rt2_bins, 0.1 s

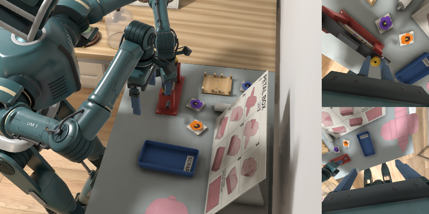R 410 -74 367, 0 0 -100, 0 -100 0, 110. L 377 213 116, 1 0 -100, 56 -83 0, 27. Base. Camera 765 -936 1305, -23 65 -73, 95 31 -3

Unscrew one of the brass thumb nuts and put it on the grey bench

0 128 128 128 128 128 128 0 128 128 128 128 128 173 200 128 128 128
